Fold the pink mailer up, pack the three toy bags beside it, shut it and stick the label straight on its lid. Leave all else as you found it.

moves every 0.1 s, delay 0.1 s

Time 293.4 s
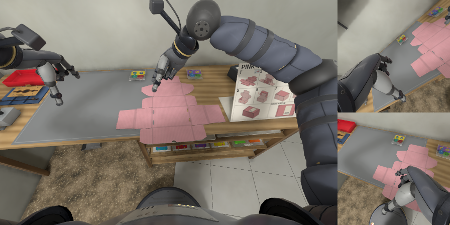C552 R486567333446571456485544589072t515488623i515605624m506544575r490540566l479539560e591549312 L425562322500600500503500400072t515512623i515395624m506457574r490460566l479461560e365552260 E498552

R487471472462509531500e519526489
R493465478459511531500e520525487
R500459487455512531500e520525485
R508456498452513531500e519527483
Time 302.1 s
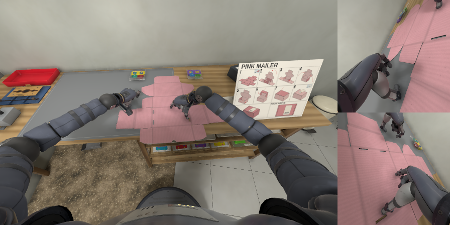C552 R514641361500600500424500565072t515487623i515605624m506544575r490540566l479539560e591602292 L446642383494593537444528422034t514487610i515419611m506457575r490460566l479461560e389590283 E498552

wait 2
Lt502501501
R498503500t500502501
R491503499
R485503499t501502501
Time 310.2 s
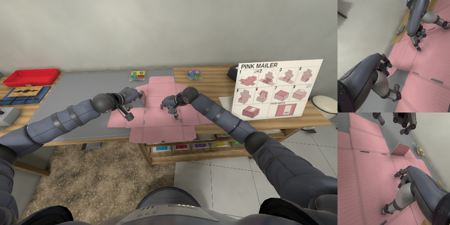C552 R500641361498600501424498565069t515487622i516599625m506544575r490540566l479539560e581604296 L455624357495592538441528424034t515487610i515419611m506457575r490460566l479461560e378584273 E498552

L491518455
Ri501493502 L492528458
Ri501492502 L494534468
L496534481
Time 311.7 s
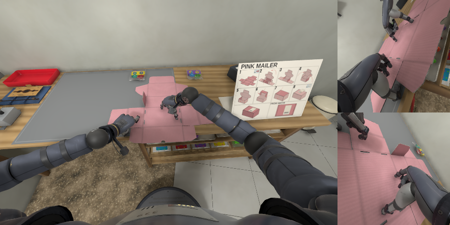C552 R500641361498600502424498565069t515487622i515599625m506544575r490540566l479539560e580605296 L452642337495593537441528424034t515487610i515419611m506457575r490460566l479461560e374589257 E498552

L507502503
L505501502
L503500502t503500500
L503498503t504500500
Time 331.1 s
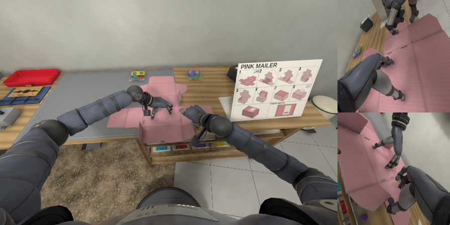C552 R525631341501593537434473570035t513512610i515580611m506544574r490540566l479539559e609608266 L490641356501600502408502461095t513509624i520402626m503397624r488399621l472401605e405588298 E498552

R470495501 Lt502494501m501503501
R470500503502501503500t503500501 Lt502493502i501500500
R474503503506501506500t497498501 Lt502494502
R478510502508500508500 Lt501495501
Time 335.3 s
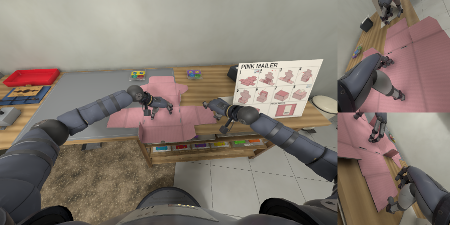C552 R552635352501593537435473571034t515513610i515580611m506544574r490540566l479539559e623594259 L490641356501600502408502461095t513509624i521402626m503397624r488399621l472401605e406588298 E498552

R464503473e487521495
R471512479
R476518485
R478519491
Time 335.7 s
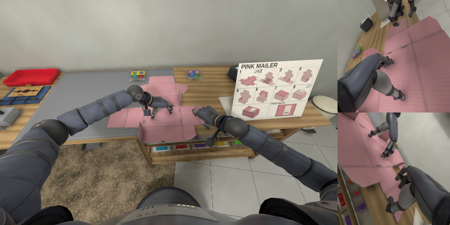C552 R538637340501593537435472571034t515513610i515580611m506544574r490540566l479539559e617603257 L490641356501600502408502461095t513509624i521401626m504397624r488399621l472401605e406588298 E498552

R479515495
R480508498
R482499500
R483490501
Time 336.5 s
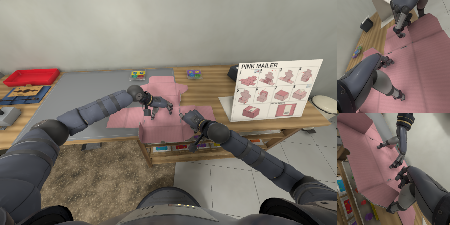C552 R523634338501593537435472571035t515512610i515580611m506544574r490540566l479539559e604613263 L490641356501600502408502461095t513509624i521402626m504397624r488399621l472401605e406588298 E498552

R478488501501500501500
R475493500502500502500
R475498500504500504500
R477504500507501507500t501501500
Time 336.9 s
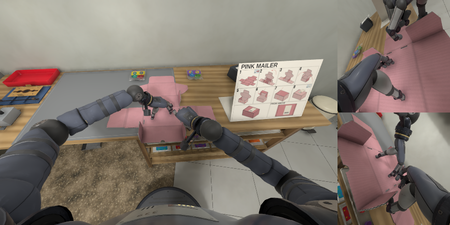C552 R513630337499592539436469570034t514513610i515580611m506544574r490540566l479539559e596617265 L490641356501600502408502461095t513509624i521402626m504397624r488399621l472401605e406588298 E498552

R481510499509501509500
R486516499508500508500
R491518500506499505500
R496517500 Lt502496501
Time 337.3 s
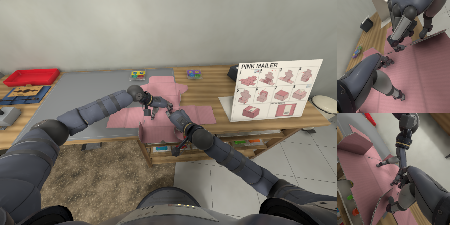C552 R505634337490586550440455566033t515513610i515580611m506544574r490540566l479539559e592622257 L490641356501600502408502461095t513509624i521401626m504397624r488399621l472401605e406588298 E498552

R499514501t501500500
R500512502
R503501502498501499500t501499500
R506483503497501498500e506493516
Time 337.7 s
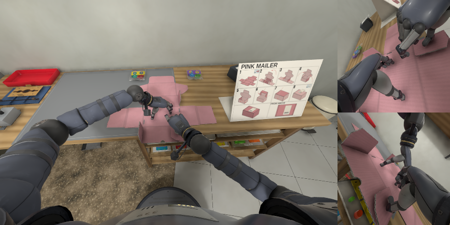C552 R505638337489585551440453565033t516514610i515580611m506544574r490540566l479539559e592623255 L490641356501600502408502461095t513509624i521401626m504396624r488399621l472401605e406588298 E498552

R510471504496500496500t500498500 Lt502497501
R515471503494499495500
R522478503494500495500
R530486505495500496500t499500500
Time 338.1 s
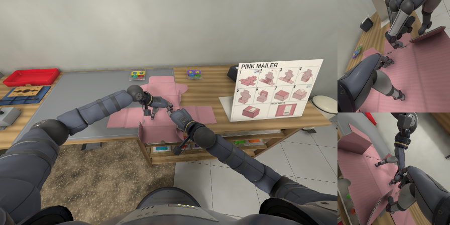C552 R510627337494589545438461568034t516513610i515580611m506544574r490540566l479539559e597617264 L490641356501600502408502461095t514509624i521401626m504397624r488399621l472401605e406588298 E498552

R538493509496500496500
R545497515496500497500
R549499521497500498500 Lt501496501
R552500525498500498500
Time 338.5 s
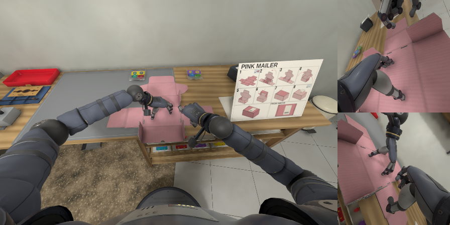C552 R527624341499592540436469570034t515513610i515580611m506544574r490540566l479539559e612606264 L490641356501600502408502461095t514509624i521401626m504397624r488399621l472401605e406588298 E498552

R550501526498500498500
R546501526498500499500
R543508527498500499500
R542517529 Lt502497501
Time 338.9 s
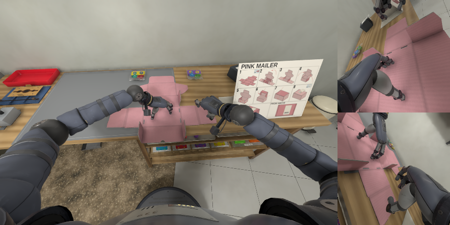C552 R548625351501593537436472571034t515513610i515580611m506544574r490540566l479539559e623593262 L490641356501600502408502461095t513509624i521401626m504396624r488399621l472401605e406588298 E498552

R538526528
R531530525
R521528518
R509523509 Lt502496501
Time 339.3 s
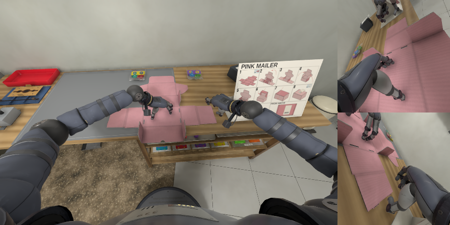C552 R563635362501593537435473571034t515513610i515580611m506544574r490540566l479539559e624591263 L490641356501600502408502461095t513509624i521401626m504397624r488399621l472401605e406588298 E498552

R501518503
R498516501
R498511501
hold
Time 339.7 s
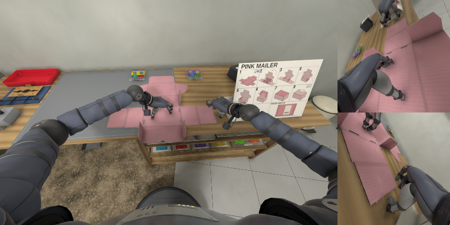C552 R564642363501593537435472571034t515513610i515580611m506544574r490540566l479539559e622593263 L490641356501600502408502461095t514509624i521401626m504397624r488399621l472401605e406588298 E498552

hold
R496502501 Lt502497501
R493502501
R492502501
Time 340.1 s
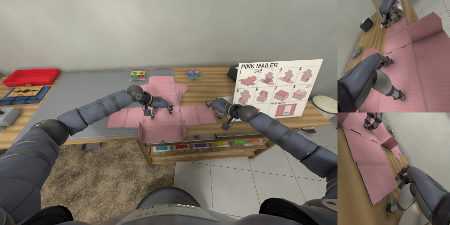C552 R563642363501593537435473571034t514513610i515580611m506544574r490540566l479539559e622593263 L490641356501600502408502461095t514509624i521401626m504397624r488399621l472401605e406588298 E498552

R494502501t501499501
R497501501
R498500501t503500501 Lt502496501
R498497501
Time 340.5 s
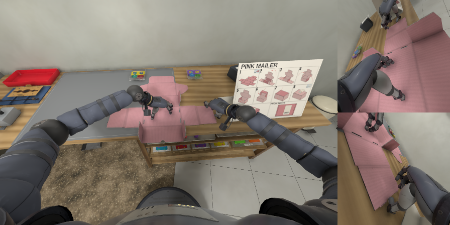C552 R561642363501593537435473571034t513512610i515580611m506544574r490540566l479539559e621595264 L490641356501600502408502461095t514509624i521401626m504397624r488399621l472401605e406588298 E498552

R498493501t504500500
R497487502
R496483502t504501499
R495481501 Lt501497501
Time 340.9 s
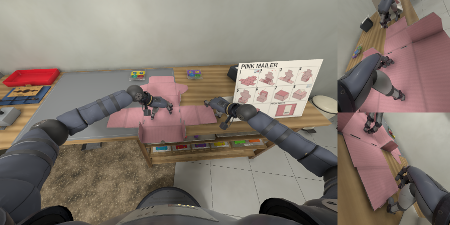C552 R561638363502593537435473571035t514511611i515580611m506544574r490540566l479539559e622593264 L490641356501600502408502461095t514509624i521401626m504397624r488399621l472401605e405588298 E498552

R493480501t504502499
R490480501t505502499
R486480501
R483482501t505502499 Lt502496501
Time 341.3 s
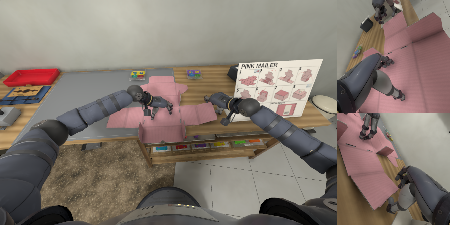C552 R558630363502593537435473571035t514512610i515580611m506544574r490540566l479539559e622592266 L490641356501600502408502461095t513509624i521402626m503397624r488399621l472401605e405588298 E498552

R484485501 Lt502495501
R500492502
R518503503
R526524503t500500501 Lt502496501
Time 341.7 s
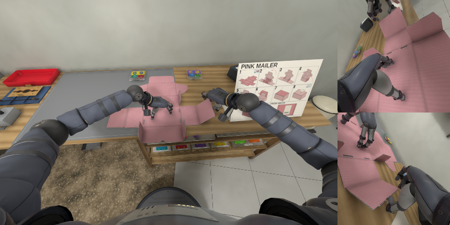C552 R556624363501593537435473571033t518514610i515580611m506544574r490540566l479539559e623590266 L490641356501600502408502461095t514509624i521401626m504396624r488399621l472401605e406588298 E498552

R522542502t497499501
R511543502
R500531501
R489516501 Lt501497501
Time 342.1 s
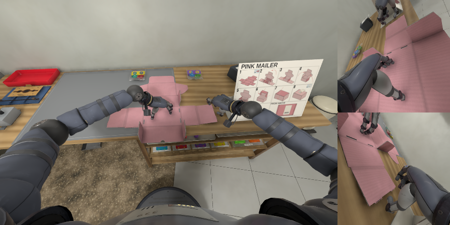C552 R563639363501593537435473571034t516513611i515580611m506544574r490540566l479539559e622593263 L490641356501600502408502461095t514509623i521401626m504396624r488399621l472401605e406588298 E498552

R484504501
R485491501
R489480501
R488469501
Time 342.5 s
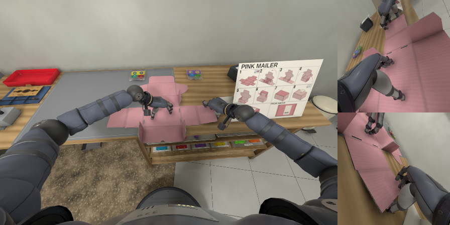C552 R558639363501593537435473571035t514512611i515580611m506544574r490540566l479539559e620595264 L490641356501600502408502461095t513509624i521401626m504397624r488399621l472401605e406588298 E498552

R485461501
R480456501t501501499
R474455501
R468458501t501501499
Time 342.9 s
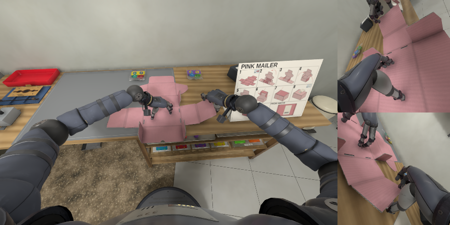C552 R551622363501593537435472571034t515512610i515580611m506544574r490540566l479539559e618594271 L490641356501600502408502461095t513509624i521401626m504397624r488399621l472401605e406588298 E498552

R464462500
R459467500t501501500
R456472500
R454480500
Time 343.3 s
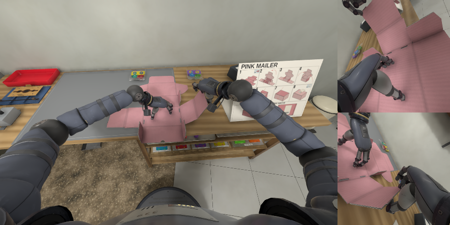C552 R537607362501593537435473571034t515513610i515580611m506544574r490540566l479539559e612595280 L490641356501600502408502461095t513509624i521401626m504397624r488399621l472401605e406588298 E498552

R453487500
R452492500
R459496500
R494499502t499500500e497498504
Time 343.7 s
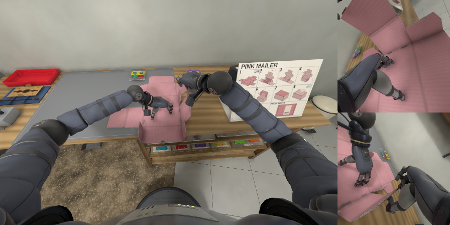C552 R517600361501593537435473571034t516513610i515580611m506544574r490540566l479539559e596597293 L490641356501600502408502461095t513509624i521401626m504397624r488399621l472401605e406588298 E498552

R533502503e529492485
R556505504 Li500499500
R557505503t501504496i501496496
R542494503500498500500
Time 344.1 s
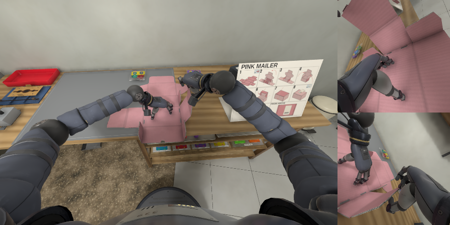C552 R528601362501593537435473571034t515513610i515580611m506544574r490540566l479539559e607594286 L490641356501600502408502461095t513509624i521401626m504397624r488399621l472401605e405588298 E498552

R524484500499495498500t501504497i501496497
R508489487497487495500t501505499i501496499 Lt502496501
R499502471496478493500t500502500i500498500
R493512453495474492500t501508499i501492498m500500498r500500498l500500498
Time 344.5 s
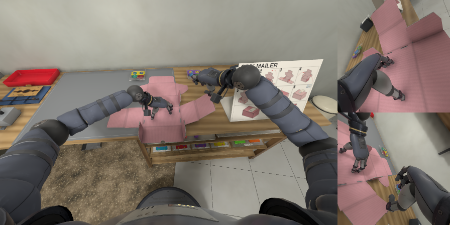C552 R537597357501594535425477562025t516519606i517575607m506544574r490540566l479539559e615587282 L490641356501600502408502461095t514509624i521401626m504397624r488399621l472401605e406588298 E498552

R490517440495473492500t500501500i500499500m500500501r500500501l500500501
R487521436494473491500t500507499i501492498m500500499r500500499l500500499
R485525440494473491500t500499500i500501501m500500501r500500501l500500501
R482527455495474492500t500501500i500496500
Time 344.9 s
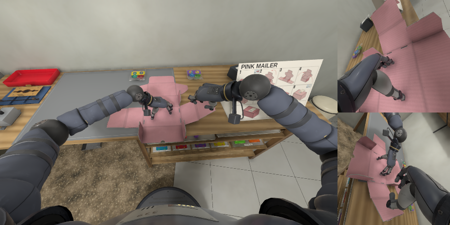C552 R533603336500595530406489534019t516523606i517571607m506544574r490540566l479539559e620585277 L490641356501600502408502461095t513509624i521401626m504396624r488399621l472401605e406588298 E498552

R480530473495477494500t500497501i499503502
R477538493496486496500 Lt502497501
R477542506
R484528508
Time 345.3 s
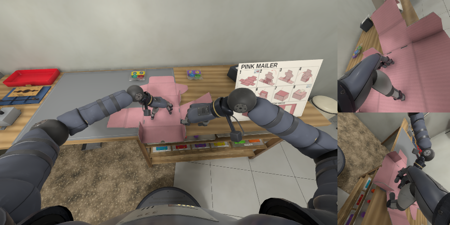C552 R524618322501597524400500503020t516522607i517571608m506544574r490540566l478539559e615592279 L490641356501600502408502461095t514509624i521401626m504396624r488399621l472401605e406588298 E498552

R494510504
R500502502
R501501501 Lt501496501
hold
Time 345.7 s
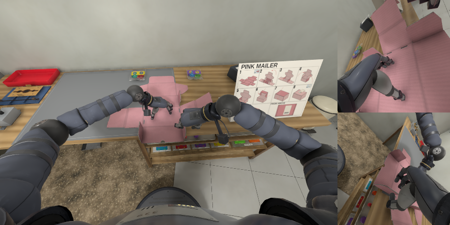C552 R521623324501597524400500503020t516522607i517571608m506544574r490540566l478539559e613594279 L490641356501600502408502461095t514509624i521401626m504397624r488399621l472401605e406588298 E498552

hold
R500500502
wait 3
R500507503t500502499i500498499
R500514504t501505499i501495498m500500499r500500499l500500499
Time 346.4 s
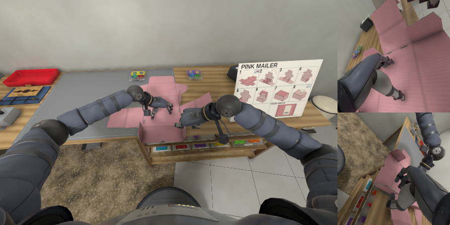C552 R521623324501597524400500503020t516522607i517571608m506544574r490540566l478539559e613594279 L490641356501600502408502461095t513509624i521401626m504397624r488399621l472401605e406588298 E498552

R500518504t500502499i500498499m500499500r500501500l501500500
R500518505t501505499i501495499m500500498r500500498l501500498
R500518505501499500500t500499501i499501501m500500501r500500501l500500501
R500516504t500501501i500497501
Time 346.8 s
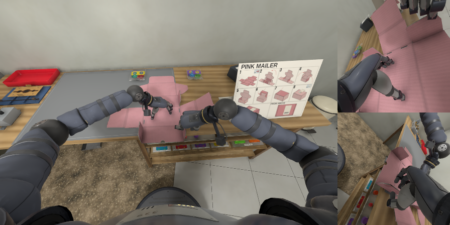C552 R521630325501597524400500503013t517526605i517567607m506543573r490540565l479539558e613596277 L490641356501600502408502461095t513509624i521401626m504396624r488399621l472401605e406588298 E498552

R500510503500500500500t500502501i500496501l500500501
Rt501504500
Rt501504500i501495500
R500501501t501504500i501495500
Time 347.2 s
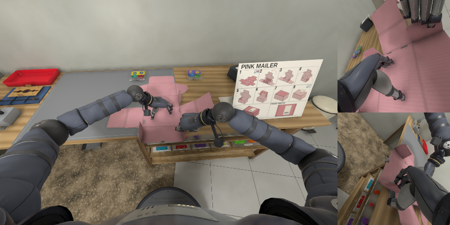C552 R521633326501597524400500503010t517529606i518563608m506543574r490540566l479539560e612597277 L490641356501600502408502461095t513509624i521401626m504396624r488399621l472401605e406588298 E498552

Ri501495500
Rt500502500i500495500
Rt500503500i500495500
Rt500503500i501495500
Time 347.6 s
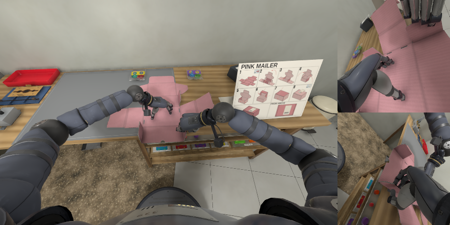C552 R521633326501597524400500503003t518532607i518558608m506543574r490540566l479539560e612597277 L490641356501600502408502461095t513509624i521401626m504397624r488399621l472401605e406588298 E498552

Rt500504500i501495500
Rt500504500i501495500
hold
Rt500500498i500498498
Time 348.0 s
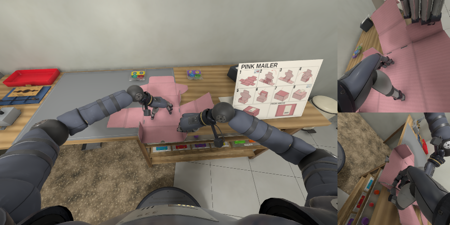C552 R521633326501597524400500503000t518536607i519553609m506543574r490540566l479539560e612597277 L490641356501600502408502461095t513509624i521401626m504396624r488399621l472401605e406588298 E498552

R498500503t501505496i501494495m500500498r500500498l500500498
R496498505t501510493i502490492m500500497r500500497
R494493510499500500500t501512494i502489493m500500497l501500497
R495491514498500500500i502489493m500500497r500500497
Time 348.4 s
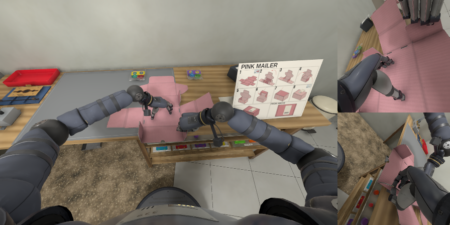C552 R520632326500597524400500503000t518536605i519552607m506544572r490540564l479539558e611597279 L490641356501600502408502461095t513509624i521401626m504396624r488399621l472401605e406588298 E498552

R496489520m500500497r500500497l501501497
R497489524498500500500i502489493m500500497
R497492528m500500497r500500497l500500498
R497496529498500500500m500500497r500500497l500500498
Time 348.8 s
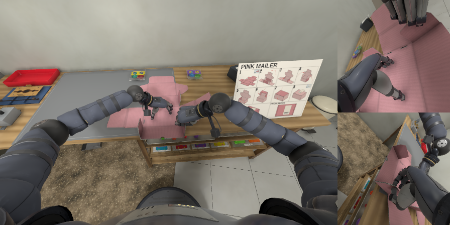C552 R518627334500598521400500502000t517537605i520551607m506544569r490540561l479540555e606596285 L490641356501600502408502461095t513509624i521401626m503396624r488399621l472401605e406588298 E498552

R498499529
R498502529498501499500m500500497r500501497l500501498
R498506529
R498510528498500500500
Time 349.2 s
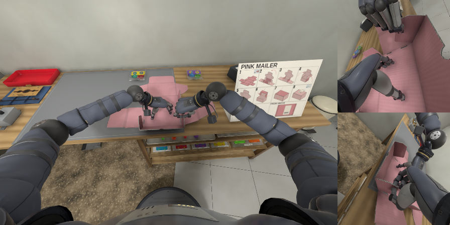C552 R517626343500598519400500503000t517537605i520551607m506544566r490540558l479540553e602595290 L490641356501600502408502461095t513509624i521401626m503396624r488399621l472401605e406588298 E498552

R499513526498500500500m500501498r499501499l500501499
R499516523498500500500
R500519521
R500520518499500500500t502508496i501492495r500501499
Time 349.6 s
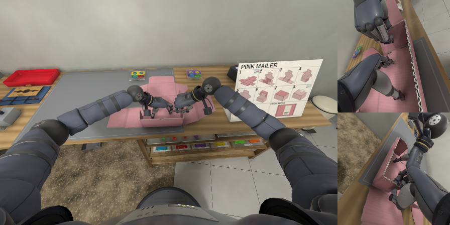C552 R516631354500599516400500502000t517537605i520551607m506545563r490542557l478541551e595596295 L490641356501600502408502461095t513509624i521401626m503396624r488399621l472401605e406588298 E498552

R500509508t501503499i501497499r501500500
R501500499t499499500i500502501m500500501
R501494492501500499500t498497501i499503501r500499500
R501491489t499495502i499504500
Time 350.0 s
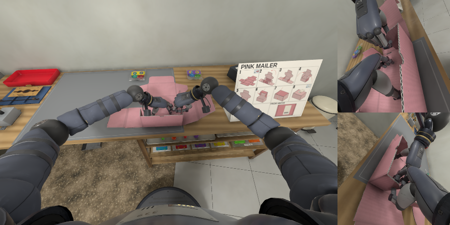C552 R516632355500599516400500503000t518536605i520552607m506545563r491542556l478542551e596596295 L490641356501600502408502461095t513509624i521401626m504397624r488399621l472401605e406588298 E498552

R501491487501500500500t499493501i498511500m500500502r499499502l500499501
R501492487501500500500t499486500i497518500m500499506l500500503
R500494486501500500500t499488500i497518500m500498507r500499506l500499503
R500495485501500500500t500491501m500499507r500500504l501498506 Lt502497501
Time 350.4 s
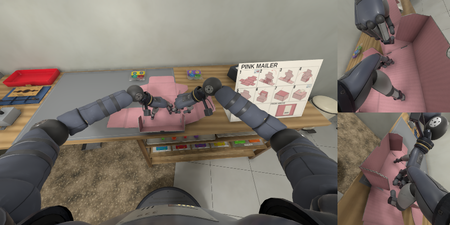C552 R517628349501598518400500503014t516525606i518566607m506544567r490540558l478541553e599595292 L490641356501600502408502461095t513509624i521401626m504396624r488399621l472401605e406588298 E498552

R501494485t500497500i499505500m500500505r500500503
R501491486501500500500r500500502
R501479488m500500502r500500502l500500502
R501470491t500501500r500500504l500500502 Lt501496501
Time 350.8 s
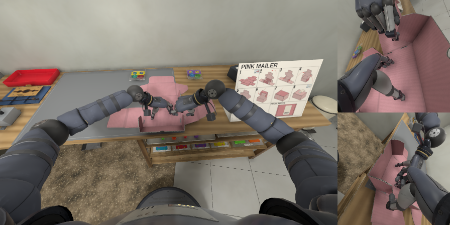C552 R517625343501598520400500503023t516520607i516574607m506543573r490540562l479539558e602595290 L490641356501600502408502461095t514509624i521401626m504397624r488399621l472401605e406588298 E498552

R501477498501500500500t500503499i500497499r500500502l500500501
R500493504503500500500t500502500i500498500r500500502
R500501511504500500500t501504499i501496499m500500499r500501500
R501503517504500500500t500499501i500500501m500500501r500500501
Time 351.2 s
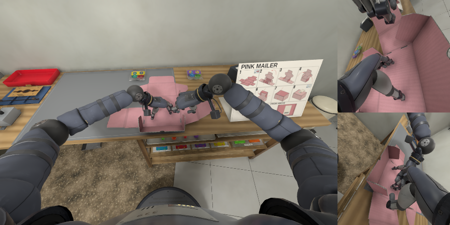C552 R517617342501597523400500503020t516522606i517572607m506543574r490540566l478539559e603592291 L490641356501600502408502461095t513509624i521401626m504396624r488399621l472401605e406588298 E498552

R501503524504500500500t500500501
R501504529504500500500m500500501
R501505536504500500500
R501505542504500500500
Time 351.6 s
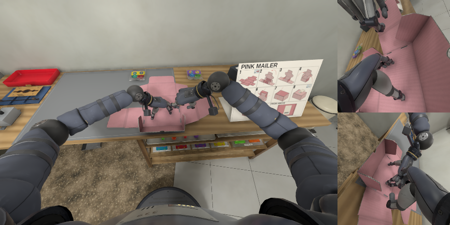C552 R518617352501596529400500503020t516522607i517572608m506543575r490540566l479539559e600592294 L490641356501600502408502461095t513509624i521401626m504396624r488399621l472401605e406588298 E498552

R501507549504500500500
R502509554504500500500
R502511561505500500500
R502511563505500500500
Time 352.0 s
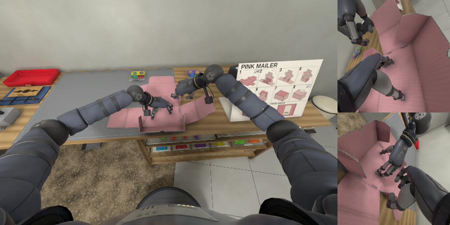C552 R518620373501594534400500503020t516522607i517572608m506543575r490540566l479539559e590590302 L490641356501600502408502461095t513509624i521401626m504396624r488399621l472401605e406588298 E498552

R501508542
hold
hold
hold
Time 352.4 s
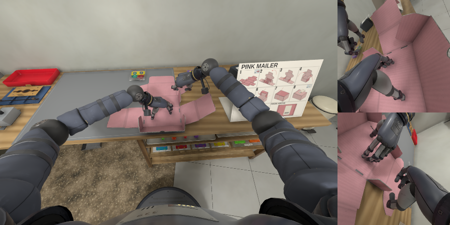C552 R519623387501593537400500502020t516522607i517572608m506543575r490540566l479539559e584588306 L490641356501600502408502461095t514509624i521401626m504396624r488399621l472401605e406588297 E498552

R500502502
hold
R500505503t500502499i500498499
R500511506t501505498i501495498m500500498r500500498l500500499
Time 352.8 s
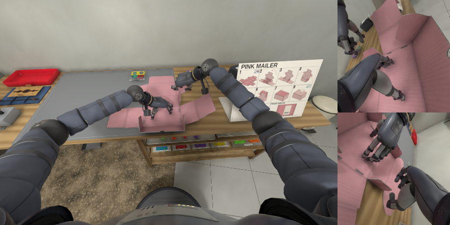C552 R519622387501593538400500503020t516522607i517572608m506543575r490540566l479539559e584588306 L490641356501600502408502461095t513509624i521401626m504396624r488399621l472401605e406588298 E498552

R499517508t500502499i500498499m500500499r500500499l501500500
R499519508500500499500t501505499i501496499m500500498r500501498l501500499
R500519508t500498501i500501501m500500501r500500501l500500501
R499518508t500498501
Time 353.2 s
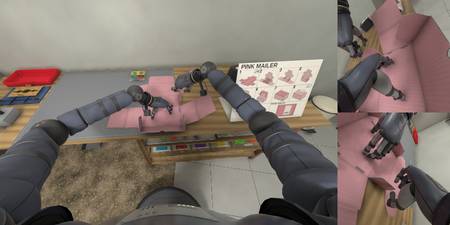C552 R519629390501593538400501503013t517527606i517568606m506543573r490540565l479539559e580590306 L490641356501600502408502461095t513509624i521401626m504396624r488399621l472401605e406588298 E498552

R499514507l500500501
R500508504t500499500
hold
hold
